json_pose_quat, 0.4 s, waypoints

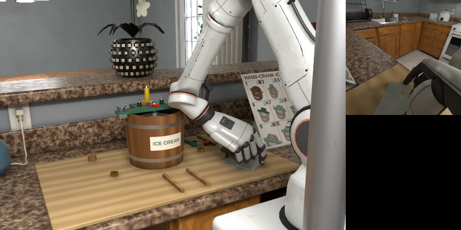R 492 -137 33, 25 -44 -87, -87 -49 0, 65, tips 22 8 177, 21 126 178, 9 62 106, -14 57 94, -30 56 85. Base. Camera -346 516 430, 88 -42 -24, -44 -90 -3
{"arm": {"position": [0.492, -0.137, 0.033], "rotation": [0.130, 0.832, -0.490, 0.225], "gripper": 0.065, "thumb": [0.022, 0.008, 0.177], "index": [0.021, 0.126, 0.178], "middle": [0.009, 0.062, 0.106], "ring": [-0.014, 0.057, 0.094], "little": [-0.030, 0.056, 0.085]}, "base": [0.000, 0.000, 0.000]}

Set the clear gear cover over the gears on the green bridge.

{"arm": {"rotation": [0.131, 0.832, -0.490, 0.224], "gripper": 0.040, "thumb": [0.022, 0.026, 0.176], "index": [0.023, 0.107, 0.177], "middle": [0.009, 0.062, 0.099], "ring": [-0.014, 0.057, 0.088], "little": [-0.029, 0.057, 0.079]}}
